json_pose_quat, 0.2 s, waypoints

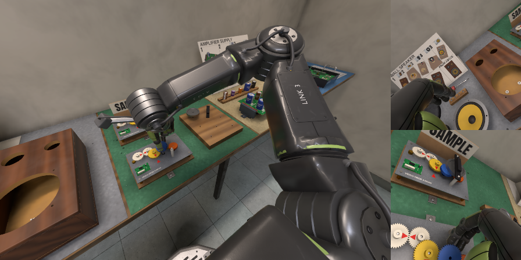R 428 -124 74, -7 -1 -100, 92 -39 -6, 22, tips 15 27 124, 25 65 125, 6 64 124, -10 43 56, -22 41 51. L 250 346 353, 0 0 -100, -100 0 0, 96, tips 15 12 123, 21 -106 124, 4 -106 125, -13 -107 122, -28 -104 102. Base. Head -33 42. Camera 91 -45 433, 62 -40 -67, -54 -84 0
{"right": {"position": [0.428, -0.124, 0.074], "rotation": [0.013, -0.834, -0.550, 0.031], "gripper": 0.022, "thumb": [0.015, 0.027, 0.124], "index": [0.025, 0.065, 0.125], "middle": [0.006, 0.064, 0.124], "ring": [-0.010, 0.043, 0.056], "little": [-0.022, 0.041, 0.051]}, "left": {"position": [0.250, 0.346, 0.353], "rotation": [0.000, 0.708, -0.706, 0.001], "gripper": 0.096, "thumb": [0.015, 0.012, 0.123], "index": [0.021, -0.106, 0.124], "middle": [0.004, -0.106, 0.125], "ring": [-0.013, -0.107, 0.122], "little": [-0.028, -0.104, 0.102]}, "base": [0.000, 0.000, 0.000], "head": [-0.575, 0.737]}

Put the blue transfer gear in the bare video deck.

{"right": {"position": [0.425, -0.123, 0.073], "rotation": [0.025, -0.834, -0.550, 0.036], "thumb": [0.015, 0.026, 0.124], "index": [0.025, 0.064, 0.125], "middle": [0.007, 0.063, 0.124], "ring": [-0.010, 0.043, 0.057], "little": [-0.022, 0.041, 0.052]}, "left": {"position": [0.249, 0.346, 0.353]}, "head": [-0.572, 0.737]}
